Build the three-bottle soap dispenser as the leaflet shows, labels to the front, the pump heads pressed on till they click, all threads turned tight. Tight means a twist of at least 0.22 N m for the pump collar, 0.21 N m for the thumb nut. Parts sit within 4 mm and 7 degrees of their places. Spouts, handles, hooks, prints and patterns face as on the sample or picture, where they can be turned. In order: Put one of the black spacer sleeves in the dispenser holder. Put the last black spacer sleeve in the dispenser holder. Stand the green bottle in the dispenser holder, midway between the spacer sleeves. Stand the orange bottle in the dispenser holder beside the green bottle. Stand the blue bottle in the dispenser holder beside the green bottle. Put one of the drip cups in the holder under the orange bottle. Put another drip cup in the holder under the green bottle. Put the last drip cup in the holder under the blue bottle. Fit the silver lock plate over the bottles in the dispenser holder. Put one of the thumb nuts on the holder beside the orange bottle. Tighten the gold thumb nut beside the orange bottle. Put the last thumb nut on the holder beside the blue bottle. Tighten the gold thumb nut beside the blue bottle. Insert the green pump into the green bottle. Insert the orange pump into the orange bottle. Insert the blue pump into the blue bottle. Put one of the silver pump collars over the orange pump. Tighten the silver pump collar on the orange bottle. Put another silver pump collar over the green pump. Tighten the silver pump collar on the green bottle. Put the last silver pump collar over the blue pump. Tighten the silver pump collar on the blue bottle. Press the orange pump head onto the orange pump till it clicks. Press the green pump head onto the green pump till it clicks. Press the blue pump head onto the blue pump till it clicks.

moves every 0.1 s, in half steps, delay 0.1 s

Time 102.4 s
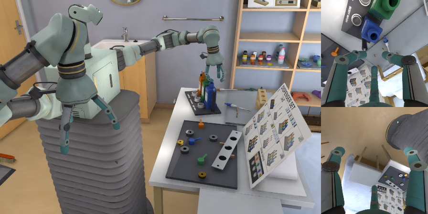C528 R450589391500600500530500595142t500418647i571541647m429541647e395567372 L575633579521598501540491591042t500529646i525485646m475485647e510590621

hold
hold
hold
hold
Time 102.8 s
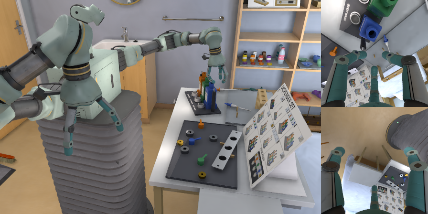C528 R452590391499600500530500595142t500418647i571541647m429541647e395567372 L577634578520598501540491591042t500529646i525485646m475485647e511590621

hold
hold
hold
L496504485500498500500t500508500i506497500m493497500
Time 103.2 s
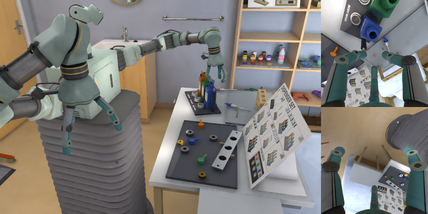C528 R452590391500600500530500595142t500418647i571541647m429541647e395567372 L577633578521598501540491591042t500529646i525485646m475485647e511590621

L493510468499496502500t500516500i513492500m486492500
L491522434499492504500t500523500i520489500m480489500
L489534409498488506500t500520500i518489500m482489500
L488544386498484506500t500513500
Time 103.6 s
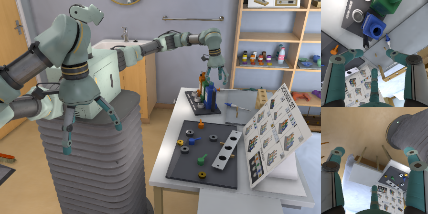C528 R452590391500600500530500595142t500418647i571541647m429541647e395567372 L576636572519598501537492592076t500547647i540477647m461477647e515592616

L489548379497482508500
L488548376497482508500
L485548376497482508500
L484548378497484508500i501500500m499500500
